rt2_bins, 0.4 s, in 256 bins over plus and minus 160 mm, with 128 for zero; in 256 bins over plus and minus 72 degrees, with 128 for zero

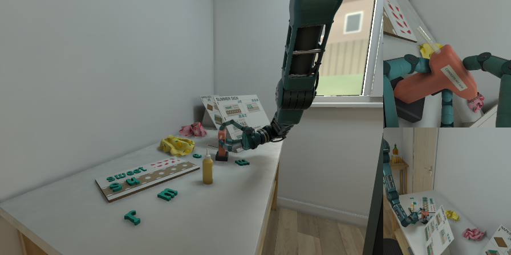R 382 -269 99, 98 18 2, 15 -88 45, 49, tips 0 -31 139, 29 17 142, -29 17 144. Base. Camera 110 451 287, 49 -85 -19, -87 -49 -3

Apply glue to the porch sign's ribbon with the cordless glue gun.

0 136 137 144 126 131 125 198 128 128 128 129 128 129 127 128 129 128 128 128
